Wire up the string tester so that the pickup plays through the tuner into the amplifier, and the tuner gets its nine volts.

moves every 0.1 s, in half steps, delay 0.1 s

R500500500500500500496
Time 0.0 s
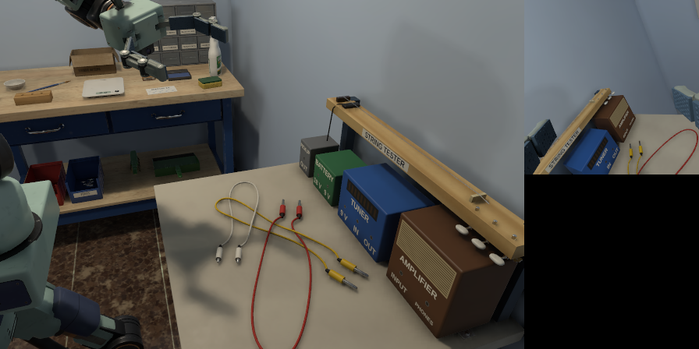C532 R472543416581517444441521422138e394484385

R504504500501500502500e499500503
R510512497502500504487e499500503
R518526496503500505500e520502499
R528540493505500511479e549506492
R543556493508500516500e571510486
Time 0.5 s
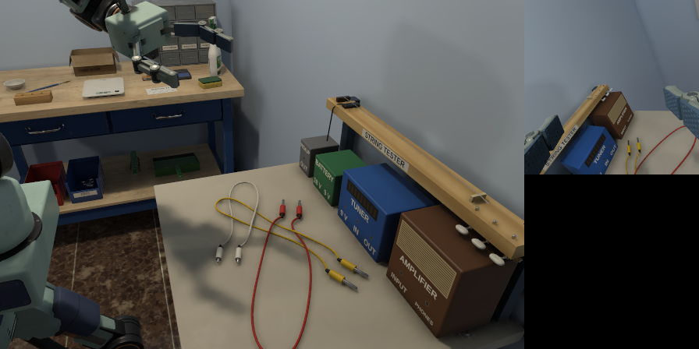C532 R475547415580521444440520422122e395484385

R552568488510500517472e578516482
R559580489511500519500
R560582487510500522472
R561584488511498523500
R561582488511500523472
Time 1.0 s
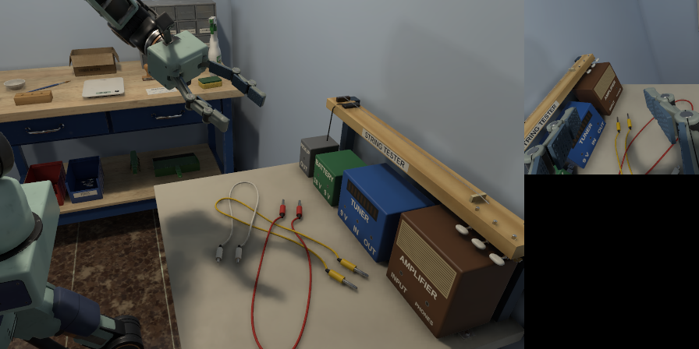C532 R491567412574540446437516424078e417489380

R563582488511500523500e573536472
R563582488511498523474e571540468
R560580487512498521500e566542471
R560582487512500521478e562544472
R561584488511500523500e560550473
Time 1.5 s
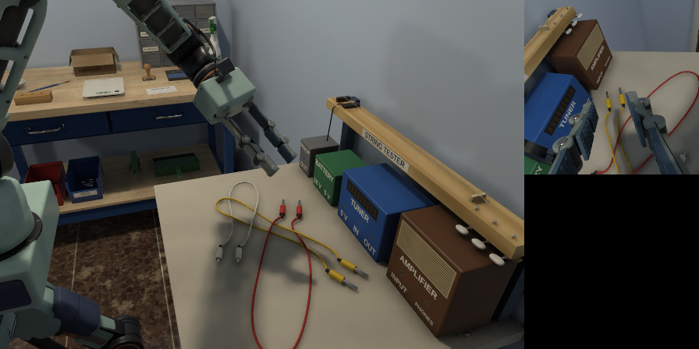C532 R508590408563560451433510426038e437500373

R561580488510498522500e559554474
R559578489510498522500e555556476
R557576490510500522500e551558478
R553568490509500518500
R544556490509500514500
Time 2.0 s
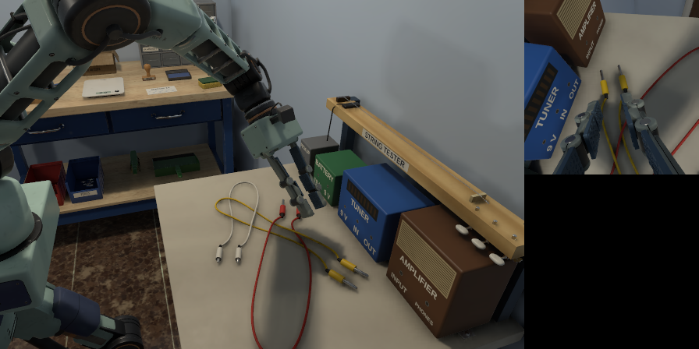C532 R525612404548577457431502427028e454515367

R531540494507498510500
R521524497503498507500
R511514499
hold
hold
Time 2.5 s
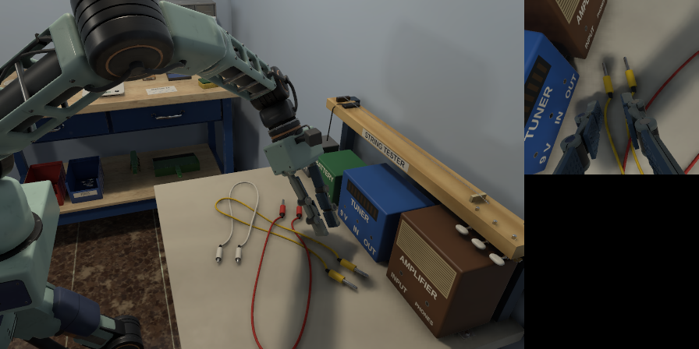C532 R531621403542582460432499427028e460524365

hold
hold
R503504496
R508510494
R516522488
R524530484e515526490
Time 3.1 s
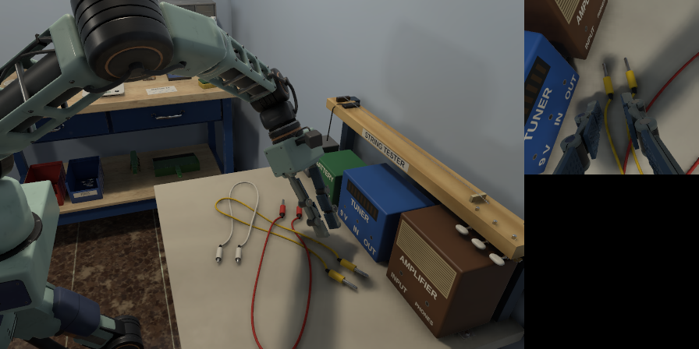C532 R532622402542581460432500427028e460524365

R526536481
R525538479
R524534482
R518528487
R513522489
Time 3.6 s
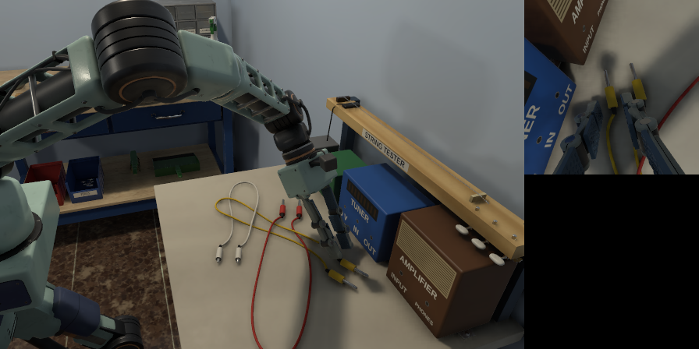C532 R538631397542581460432499427028e464531364

R510516493502500499500
R506510495
R503508496
hold
hold
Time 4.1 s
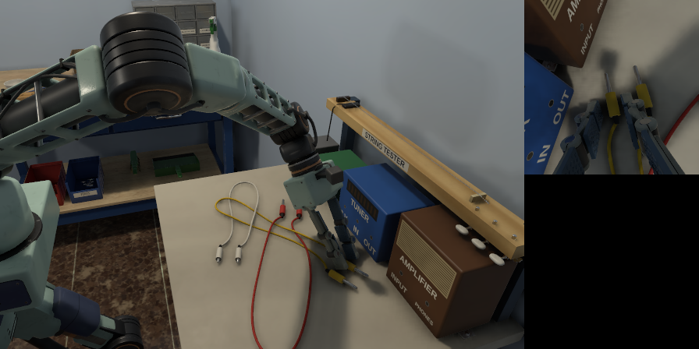C532 R541635395542582461432500427028e465534363

R500500500500500500472
hold
hold
hold
hold
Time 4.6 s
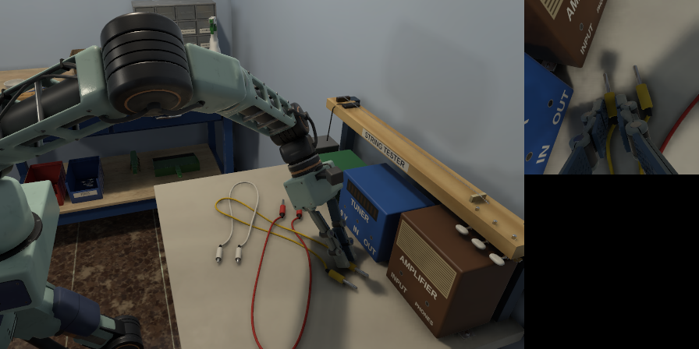C532 R541635395542582461432500427013e465534363

hold
hold
hold
R500496500
R500490500500498500500
R500482500500494500500
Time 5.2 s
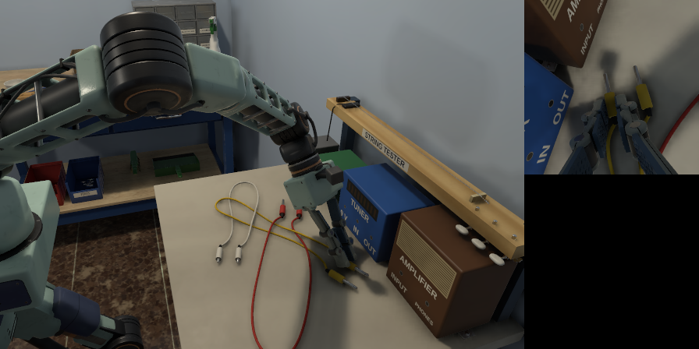C532 R541635395542582461432500427013e465534363

R499478498500488500500e490486483
R498474501500480500500e483480475
R500470500501474502500e476474469
R498470501501468502500e472470465
R498472501501466502500e470470461
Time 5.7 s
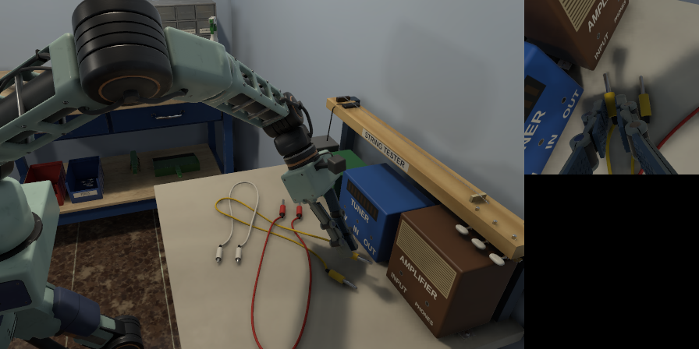C532 R541628395548582469446500416013e461529358

R498474501500464500500e468472460
R494478501502462499500e466476457
R488484499503462501500e466480457
R483488497501462502500e463482456
R480494496500462500500e464486457
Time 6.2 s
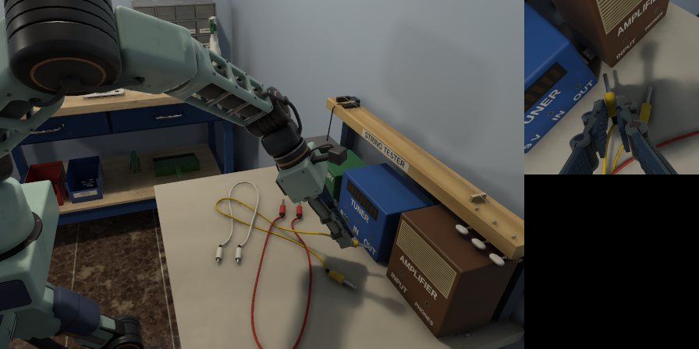C532 R539622395556582488478500402013e452521347

R476498496500462500500e463488456
R473500495503464501500
R473502495503464501500
R479502497501464502500
R487504500500468500500
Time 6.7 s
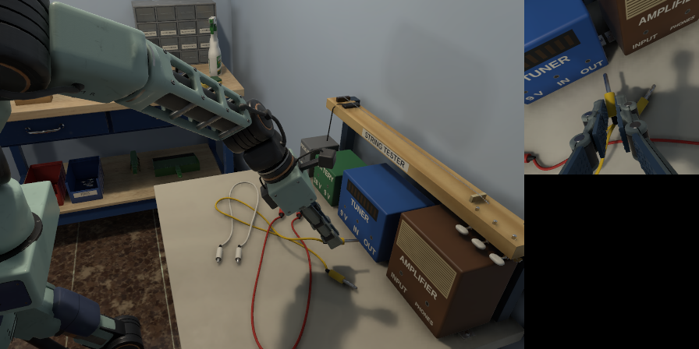C532 R532622394557582508513500401013e442518335

R496510502500476500500
R506514504501482502500
R514514506501488502500
R519512507
R516510506
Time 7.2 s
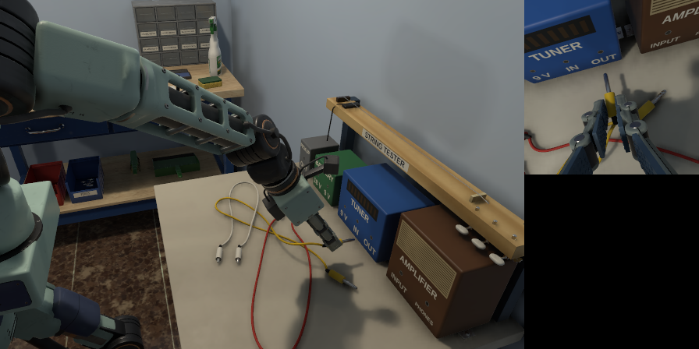C532 R533624394554582518532500405013e441521330

R511506504
R505502502
hold
hold
hold
R504500500
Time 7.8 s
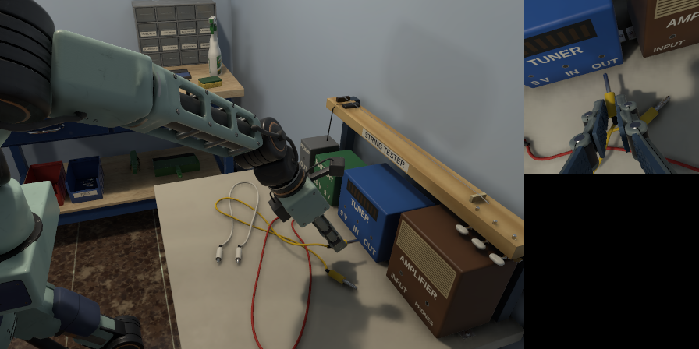C532 R535626395554582518531500405013e443523331

R508500503500498500500e506510495
R513500505
R518500505
R521500507
R524500508
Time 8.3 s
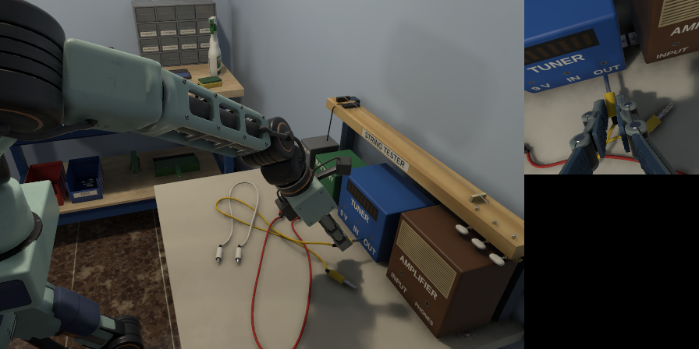C532 R538626396553582519532500405013e445525331

R525498510
R525498510
R528500509
R532500511
R533498513
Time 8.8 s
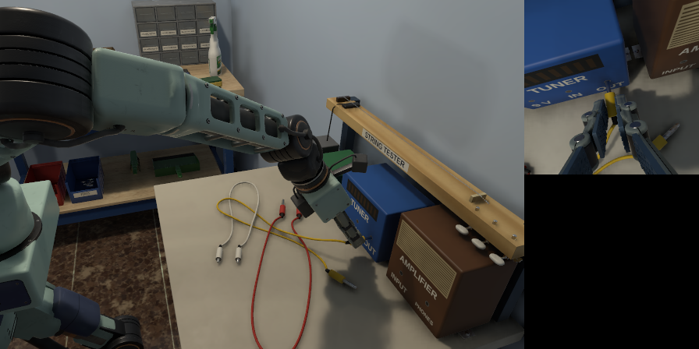C532 R545626398553583518532500405013e450528334

R531498514
R533496513
R533496513502498495500
R523498511
hold
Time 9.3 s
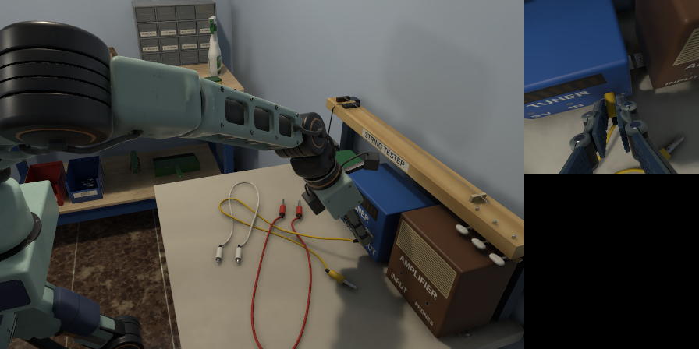C532 R549626399551584517532500405013e453531336

R510498506e500504496
R504498505
R499498503
R495498503
hold
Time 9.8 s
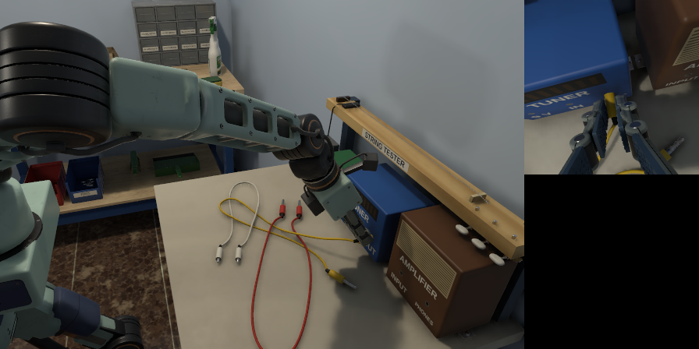C532 R549626399553583518532500405013e452531335

R495496503
hold
hold
R495498503500500500515
hold
hold
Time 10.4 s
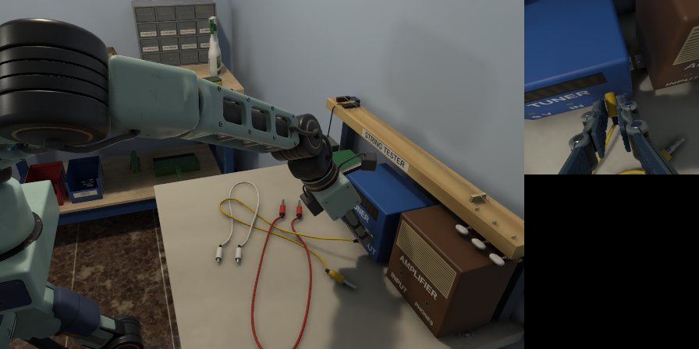C532 R549626400553583518532500405014e452530335

hold
R499498498
R499496498500504500500
R496494497500512500500
R494490496500518500500
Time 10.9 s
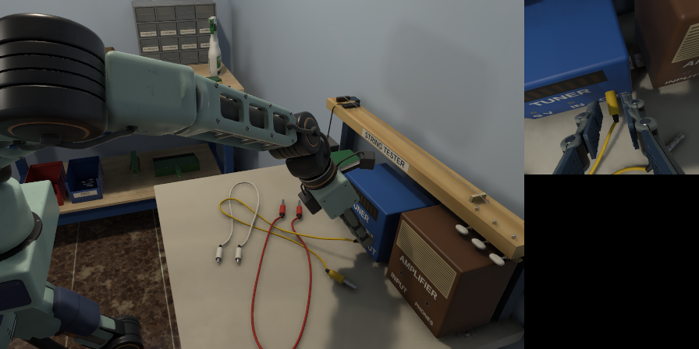C532 R548625399554583517530500405028e452529336

R491484495500524500500
R488480493500530500500e495472527
R488478493499536498500e496474529
R486478494497538499500
R483480493498538501500
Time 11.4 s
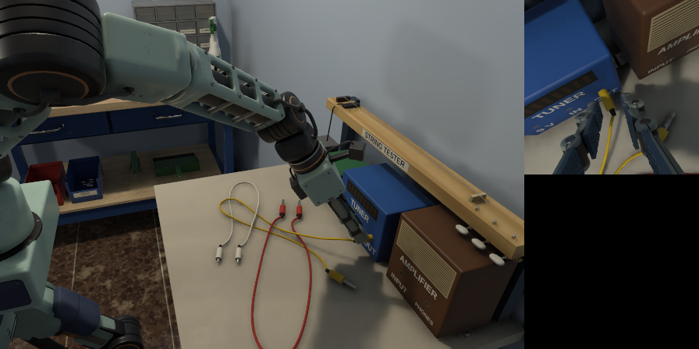C532 R545620398557582502503500400028e450522342

R480486494500538500500
R472492493500538500500
R468498493498538501500
R463504493497538499500e508494530
R462508494498538501500
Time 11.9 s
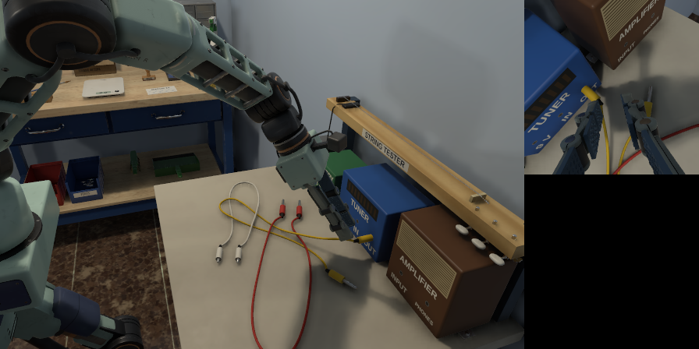C532 R538617397554582481467500406028e450516352

R462510494498536501500
R460510495498536501500
R462508496500534500500
R471506496500526500500
R479506497498520501500
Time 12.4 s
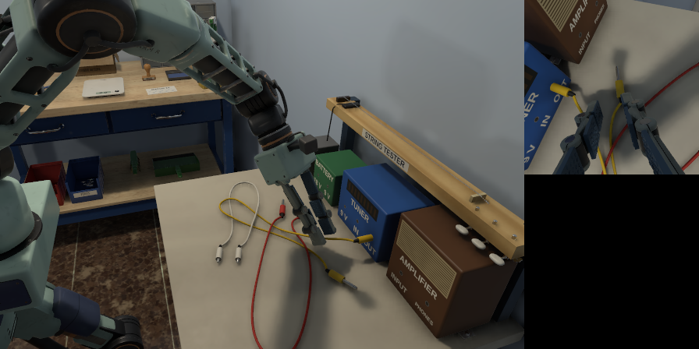C532 R527620396545582465438501421028e452516360

R486504498498514501500
R491502500500508500500
hold
hold
hold
R505506497e505510493
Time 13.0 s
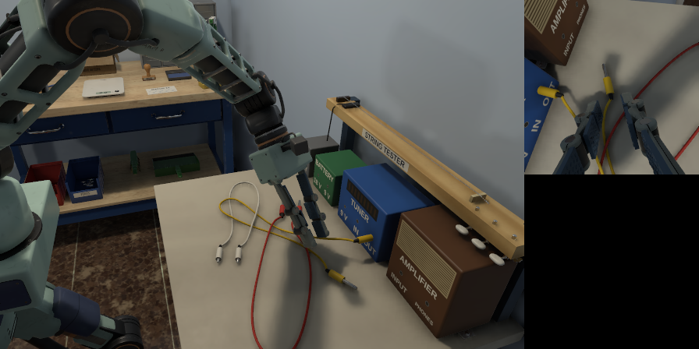C532 R524621395542582461431500428028e453516363

R508512494
R514522489
R521530483
R526536481
R524538482
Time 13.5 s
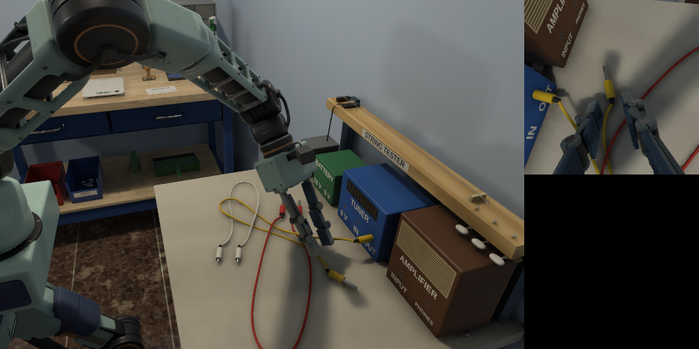C532 R527625393542582460431500428028e456520361

R521534483
R515528486
R513522489
R510516493e509516491
R506510495
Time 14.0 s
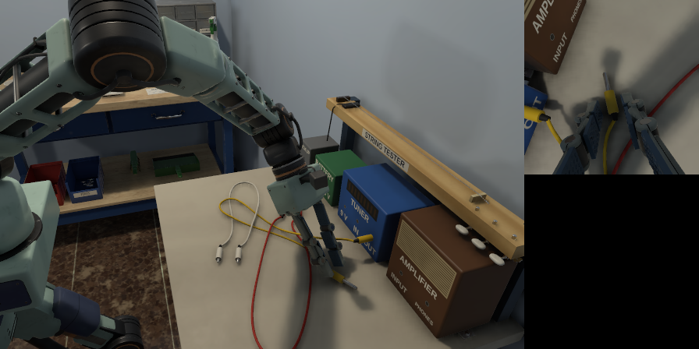C532 R533634388542582460431500427028e460525361

R503506496
hold
hold
R500500500500500500472
hold
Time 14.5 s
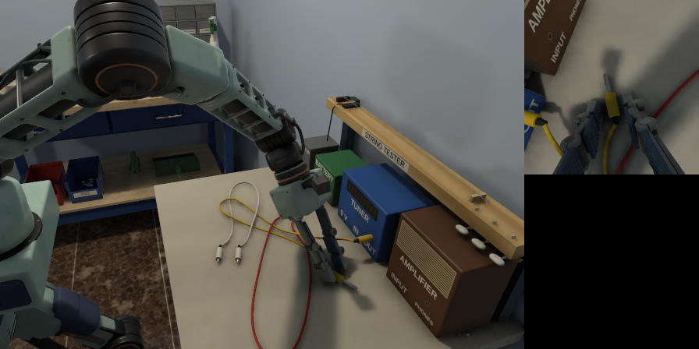C532 R534635387542582460431500427028e461527360

hold
hold
hold
hold
hold
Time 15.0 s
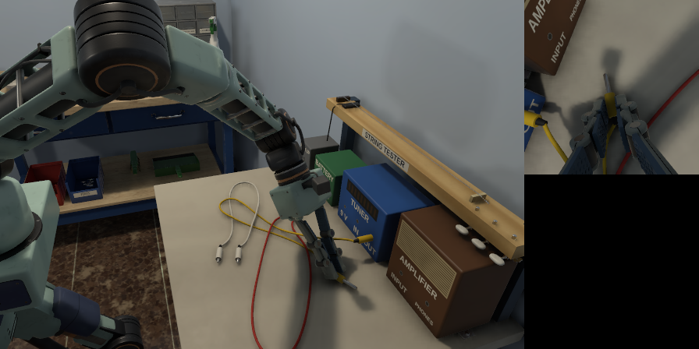C532 R534635387542582460431500427012e461527360

hold
R500496500500498500500
R500490500
R502482499500494500500
R501476497500488500500
R503470496500480500500
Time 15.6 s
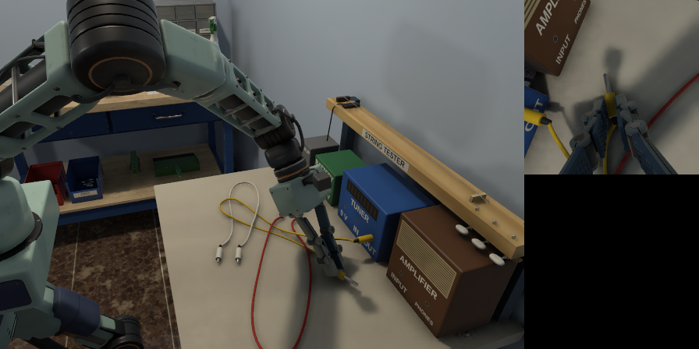C532 R534633387543582462434500425012e459525359

R503466496501474502500
R505466496501468502500
R505468493503464501500e462472458
R506474488502462499500e462478454
R506480484502462499500e461482456
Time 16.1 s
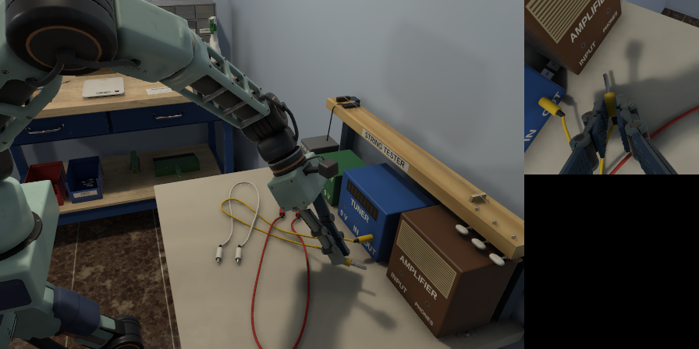C532 R535624386552582476458500409012e451517351

R504488480501464502500e463488456
R504492476501464502500
R504496471502462499500
R503500470502460499500
R505502469500462500500
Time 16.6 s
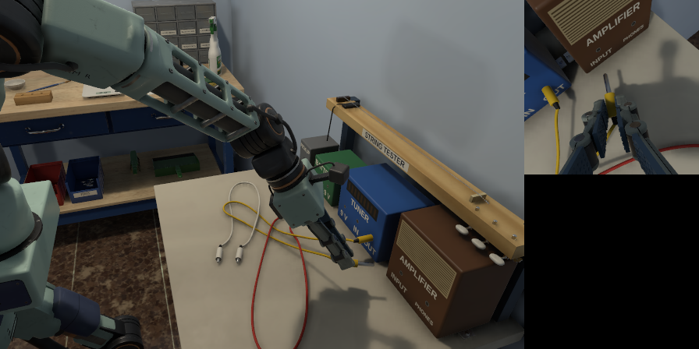C532 R536621379557582496493500400012e440514339

R505502469501464502500e475518448
R507502472501466502500
R511504477500468500500
R517508485500474500500
R523512491502480499500
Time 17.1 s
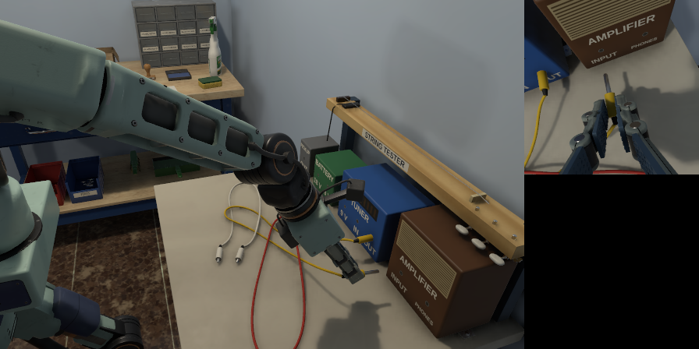C532 R538622372554583514525500403012e434520325

R524514499502488499500
R523514502499494498500
R518510505
R511506504
R505502502
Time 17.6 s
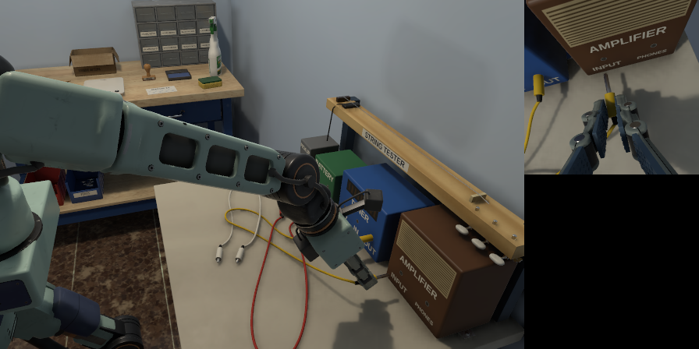C532 R544625371553582519532500405013e438528320

hold
R500500500
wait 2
R503500501
R508500503
R513500505
R519498507500498500500
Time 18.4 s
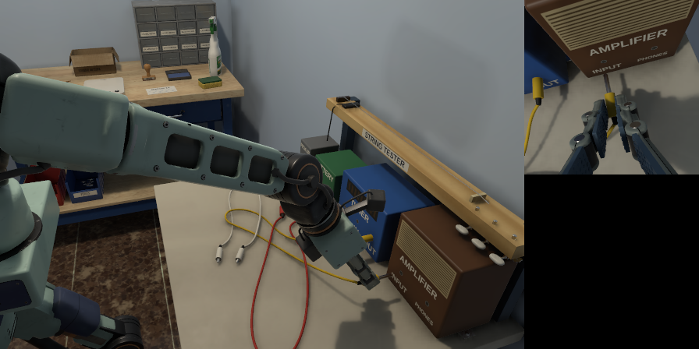C532 R545626372553582518532500405013e439529321

R524498508
R528500509
R531500509
R535498512
R533500513
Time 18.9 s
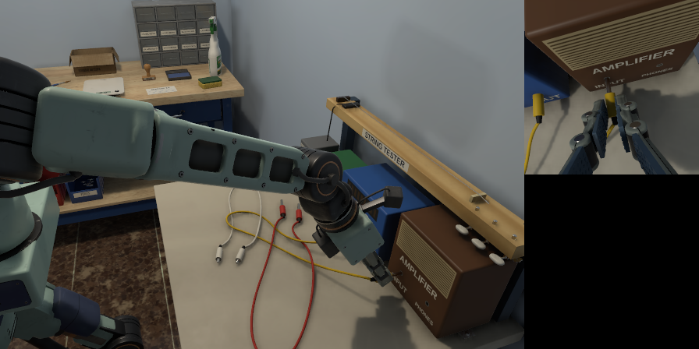C532 R552625374553583519533500406013e444533323

R534498515
R531496514
R528498513
hold
hold
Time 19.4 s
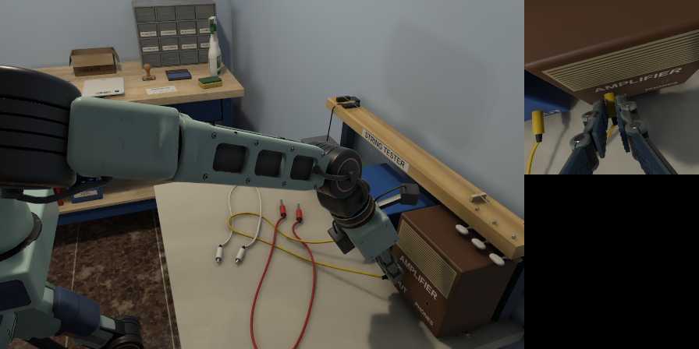C532 R556626375551584518532500405013e448536325

R510496506
R503496505
R497496504
R495496503
R495496503e497504493
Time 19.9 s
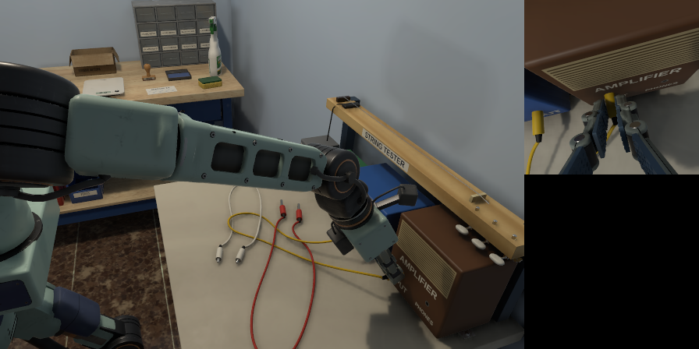C532 R556626375553583518532500405013e447535325

hold
hold
R495496503500498500515
hold
hold
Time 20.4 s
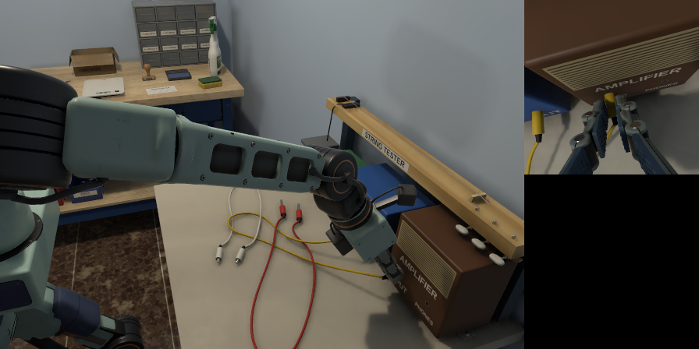C532 R556626375553583518533500405013e447535324

hold
hold
R497496499502498499500
R492488497502496495500
R488480497504494489500
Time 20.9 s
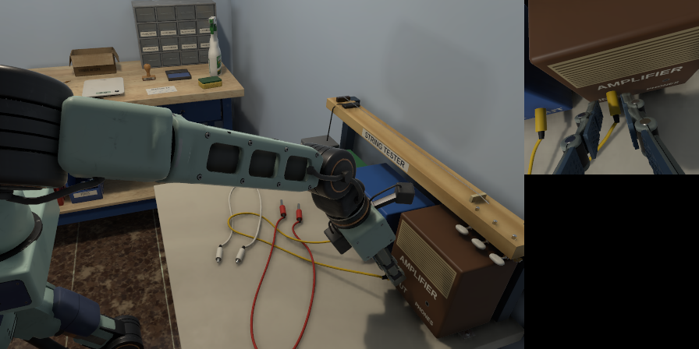C532 R555625375553583519533500406028e446535324

R482472500507492483500
R477470507510488480500
R472472516513484476500
R474480524514482473500e465496473
R473490531514482473500e468528457
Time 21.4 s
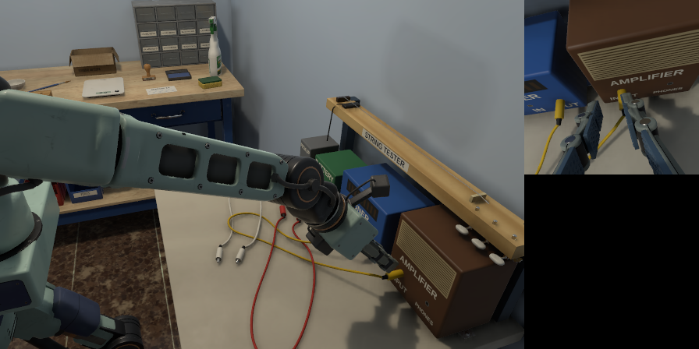C532 R550618377564571530543500410028e436531317

R474496539516480477500e473570440
R479500539516478479500e478586440
R480502536514476482500e491546471
R475504541511474486500e505492506
R474504543507472492500e523442544
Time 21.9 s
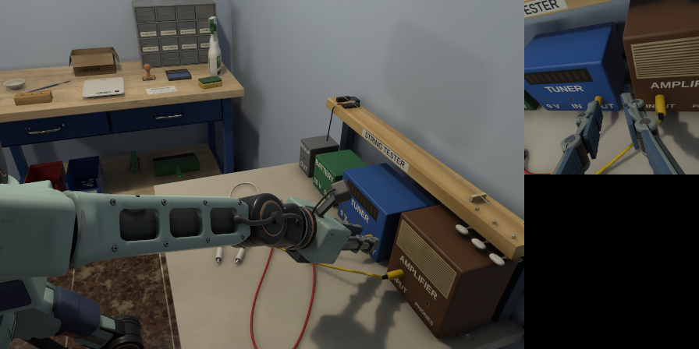C532 R543617386569551552560500420028e430544305

R473502546505468496500
R468504549502464499500
R468504549500464500500e539450568
R471504550498466501500e538468560
R472502549498466501500
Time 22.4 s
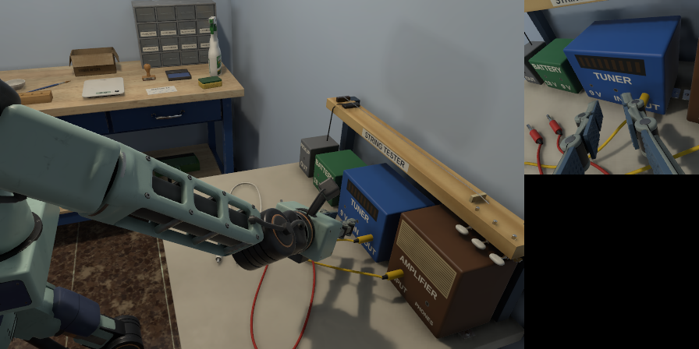C532 R535618399551546572581500442028e439530320

R472504544495468503500
R474506539489472505500
R475504536481476507500
R481504529477478507500
R482504527473480509500
